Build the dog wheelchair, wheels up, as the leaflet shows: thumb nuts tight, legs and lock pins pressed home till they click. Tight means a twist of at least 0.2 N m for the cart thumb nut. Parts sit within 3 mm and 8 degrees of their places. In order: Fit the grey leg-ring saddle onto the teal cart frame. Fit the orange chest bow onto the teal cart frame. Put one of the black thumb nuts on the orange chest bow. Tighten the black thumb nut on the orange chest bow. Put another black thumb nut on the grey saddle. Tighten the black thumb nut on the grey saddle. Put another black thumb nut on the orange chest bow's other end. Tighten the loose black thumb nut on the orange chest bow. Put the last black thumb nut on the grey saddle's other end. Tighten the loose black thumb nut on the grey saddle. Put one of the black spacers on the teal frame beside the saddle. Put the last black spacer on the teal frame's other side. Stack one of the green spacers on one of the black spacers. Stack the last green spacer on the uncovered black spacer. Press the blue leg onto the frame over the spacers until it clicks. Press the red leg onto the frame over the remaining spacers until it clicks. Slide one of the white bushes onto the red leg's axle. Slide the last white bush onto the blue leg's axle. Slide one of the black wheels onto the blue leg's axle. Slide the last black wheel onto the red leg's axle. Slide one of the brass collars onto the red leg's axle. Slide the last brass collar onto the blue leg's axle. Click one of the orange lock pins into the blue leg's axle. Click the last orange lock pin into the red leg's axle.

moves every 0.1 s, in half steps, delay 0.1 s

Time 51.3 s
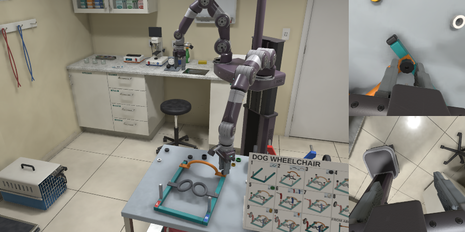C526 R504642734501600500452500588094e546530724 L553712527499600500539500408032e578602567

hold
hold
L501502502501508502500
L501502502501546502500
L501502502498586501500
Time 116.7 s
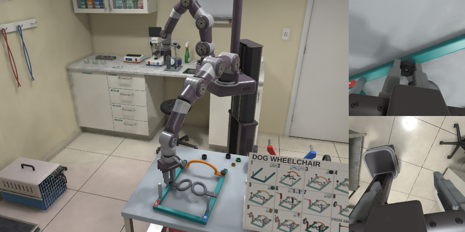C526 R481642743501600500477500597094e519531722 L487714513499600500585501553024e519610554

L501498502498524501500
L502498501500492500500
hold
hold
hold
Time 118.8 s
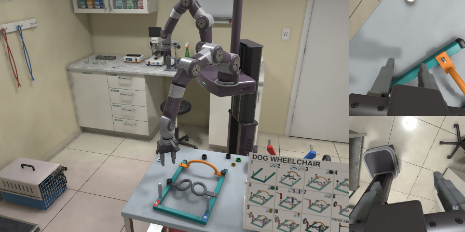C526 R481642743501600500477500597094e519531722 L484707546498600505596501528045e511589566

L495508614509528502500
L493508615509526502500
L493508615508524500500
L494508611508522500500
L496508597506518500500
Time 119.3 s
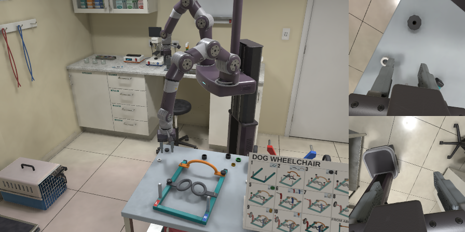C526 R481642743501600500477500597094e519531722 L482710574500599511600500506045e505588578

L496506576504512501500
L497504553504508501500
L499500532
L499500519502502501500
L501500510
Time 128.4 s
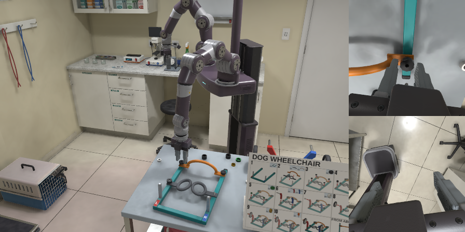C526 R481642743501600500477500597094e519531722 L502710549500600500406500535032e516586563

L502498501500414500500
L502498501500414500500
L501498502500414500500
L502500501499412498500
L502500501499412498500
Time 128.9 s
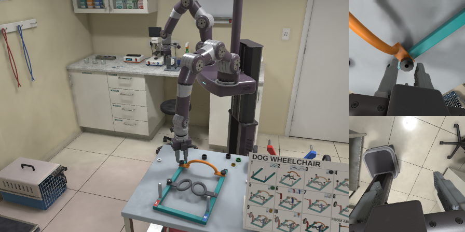C526 R481642743501600500477500597094e519531721 L501710549500600501411500454032e516586563

L501498502500414500500
L500498500498414501500
L502498499498414501500
L502498501500414500500
L502498499500412500500
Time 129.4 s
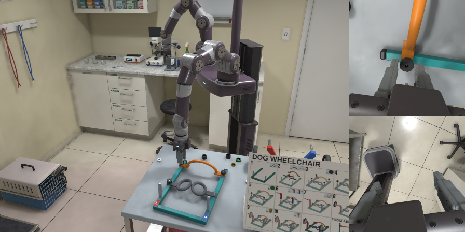C526 R481642743501600500477500597094e519531721 L501710549500600500467500406032e516586563

L502498499500414500500
L500498500498424501500
L501498502498456501500
L502498501500486500500
hold
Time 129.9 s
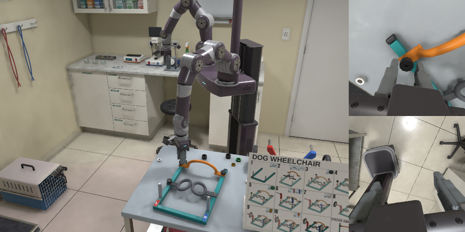C526 R481642743501600500477500597094e519531721 L501710549499600500536500407032e516585563

hold
L503502503
L503506503
L503512503
L502518501500500500468
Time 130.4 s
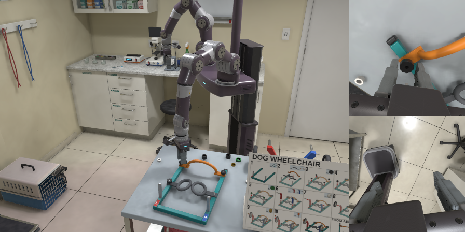C526 R481642743501600500477500597094e519531721 L502711549499600500536500407032e516586563

L502512501
hold
hold
L502500501500508500500
L501500502500548500500
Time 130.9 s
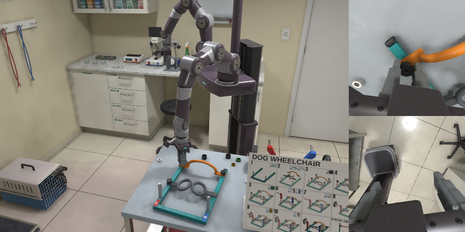C526 R481642743501600500477500597094e519531722 L502713549499600500536500407024e515588563

L501502502500590500500
L501502502500610500500
L501502504500612500500
L501502504502612501500
L501502504502612501500
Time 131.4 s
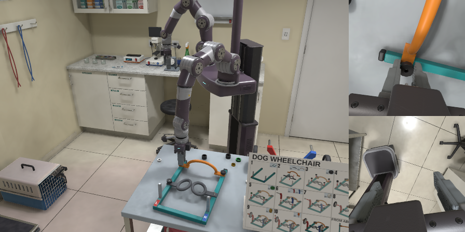C526 R481642743501600500477500597094e519531721 L502713549500600500460500408024e515589563

L502502506500612500500
L504502505502612499500
L504502505502614501500
L504502505502614501500
L504502505502612499500
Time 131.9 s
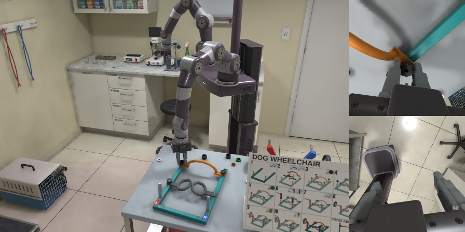C526 R481642743501600500477500597094e519531722 L501713549500600500400500491024e515589563

L506502505502612499500
L506502505502612499500
L506502505502612499500
L507502504502614499500
L507502504502612499500
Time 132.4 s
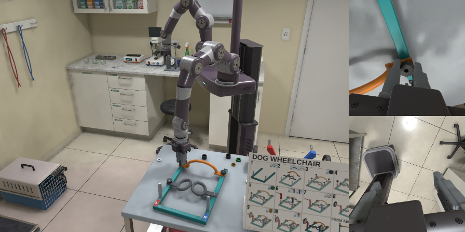C526 R481642743501600500477500597094e520531722 L501713549500600499445500583024e515589563

L507502504502612499500
L507502502502614499500
L507502502502614499500
L506502500502612499500
L506502500502612499500
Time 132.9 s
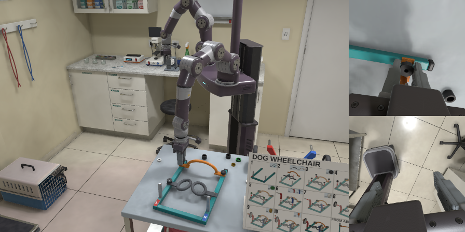C526 R481642743501600500477500597094e520531722 L501713549500600499547501588024e515589563

L504502499502612499500
L504502499500612500500
L504502499500612500500
L504502499500612500500
L503502497500606500510
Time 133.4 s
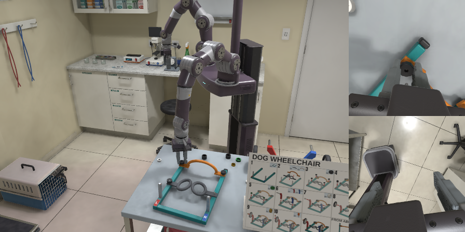C526 R481642743501600500477500597094e519531722 L502713549500600500600500490024e515589563

L501502498500566500507
hold
hold
L502496501500500500500
L502484501
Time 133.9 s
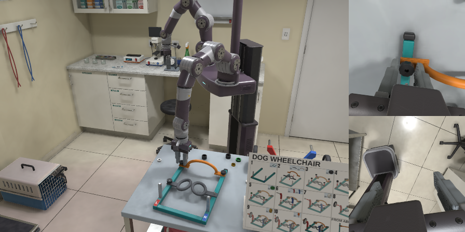C526 R481642743501600500477500597094e519531721 L502714549500600500588500452031e515589563

L502476501500492500500
L502482501500450500500
L502494499500406500500
L502500501500388500500
L502498501499384498500
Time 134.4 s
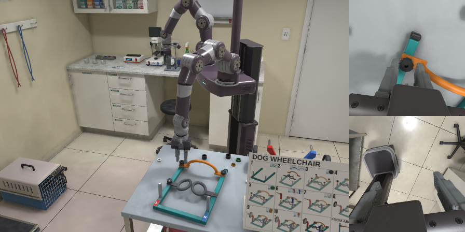C526 R481642743501600500477500597094e519531722 L502710549500600500600500499031e516586563

L502498501499384498500
L501498502500384500500
L501498502500382500500
L502498499499382498500
L502500499499386498500
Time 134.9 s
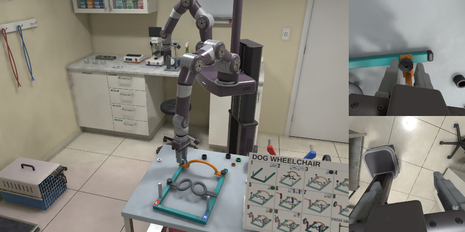C526 R481642743501600500477500597094e519531721 L502710549500600500554500584031e516586564

L502500501500384500500
L502498501500384500500
L502498501499386498500
L501498502499386498500
L501498502498382501500
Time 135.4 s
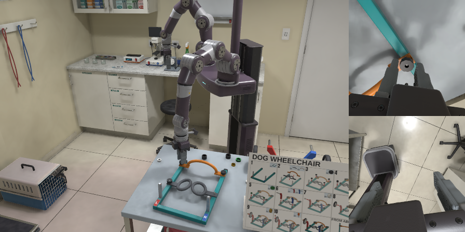C526 R481642743501600500477500597094e519531721 L502710549501600500449500586031e516586564

L502498499498384501500
L502498499500384500500
L502498501500384500500
L502498501500384500500
L500498500500384500500
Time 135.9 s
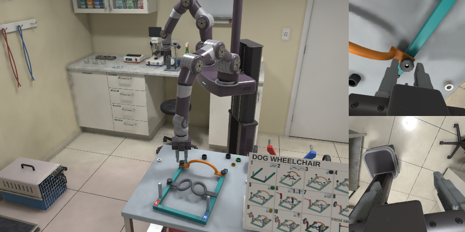C526 R481642743501600500477500597094e519531721 L502710549500600500400500491031e516586563

L500500500500384500500
L501498502498384499500
L502498501498384499500
L502498501500384500500
L502498499500392500500
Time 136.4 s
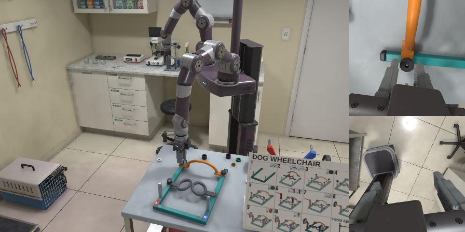C526 R481642743501600500477500597094e519531721 L502710549500600500475500403031e516586563

L502498499498436501500
L502498501498478501500
L501498502
hold
L502500501
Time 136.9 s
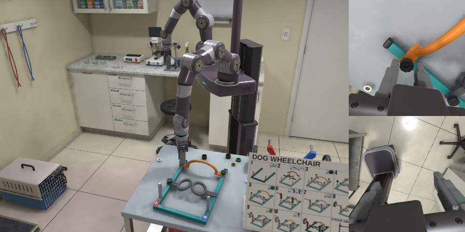C526 R481642743501600500477500597094e519531721 L502710549500600500516500401031e516586563

L502512501
L503520503500500500469
L503514503
hold
hold
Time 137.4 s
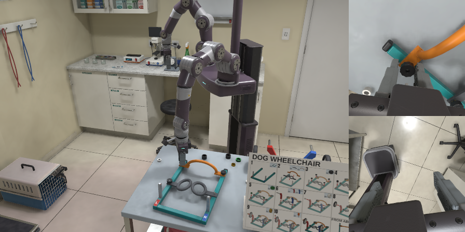C526 R481642743501600500477500597094e519531722 L502714549500600500516500401031e515589563

hold
hold
L502498501500508500500
L502498501500546500500
L502498501502588499500
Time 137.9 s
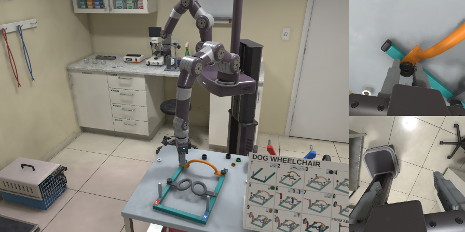C526 R481642743501600500477500597094e520531721 L502714549500600500513500401026e515589563

L502498501502606501500
L502498501502606501500
L502498501502608499500
L502498501500608500500
L502498501500608500500
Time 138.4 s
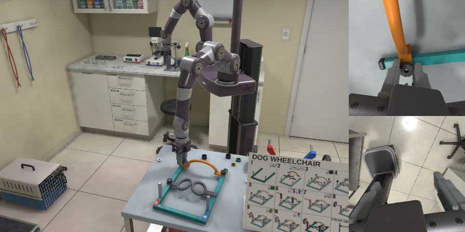C526 R481642743501600500477500597094e520531721 L502714549500600500427500432026e516589563

L502498501502606499500
L502498501502606499500
L503498503500602500500
L502498501500578500500
L502498501500550500500
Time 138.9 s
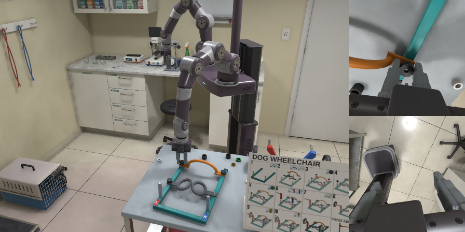C526 R481642743501600500477500597094e520531722 L502714549500600500404500526026e516589563

L502498501500538500500
L502498501502536499500
L502498501500536500500
L502498501500540500500
L502498501500566500500
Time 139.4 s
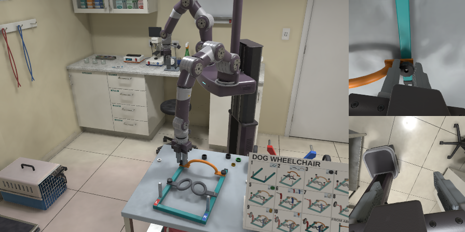C526 R481642743501600500477500597094e520531722 L502714549500600500425500566026e515589563

L502498501500592500500
L502498501502604499500
L502498499502606501500
L502498499502608501500
L502498499500608500500
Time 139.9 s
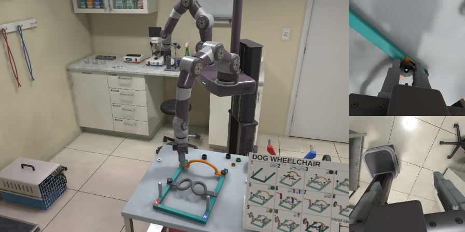C526 R481642743501600500477500597094e520531722 L502714550500600500496500600026e515589563

L502498499500608500500
L502498499501608502500
L501498498501608502500
L501498498500608500500
L501500498500608500500
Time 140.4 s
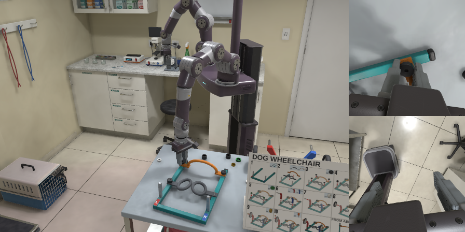C526 R481642743501600500477500597094e520531722 L502714550500600500589500545026e515589563

L500500500500608500500
L499500498500608500500
L499500498501600502510
L499500498501562502506
L502496501
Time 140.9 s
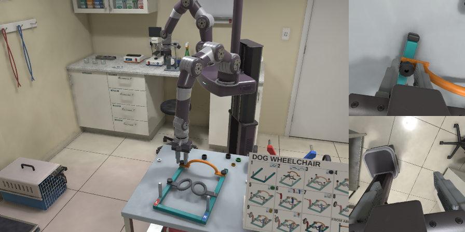C526 R481642743501600500477500597094e519531722 L502714549500600500590500457035e515589563

L502486501500502500500
L502476501500492500500
L502482501500452500500
L502494501499408498500
L502498501499390498500
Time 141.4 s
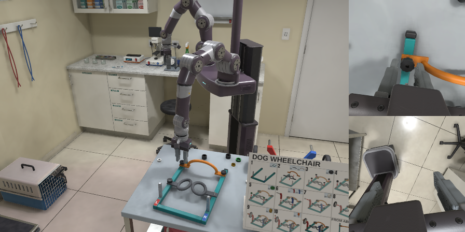C526 R481642743501600500477500597094e519531721 L502711549500600500596500472032e515586563

L502498499500388500500
L502498501500386500500
L502498501499388498500
L502498501499388498500
L501500502500388500500
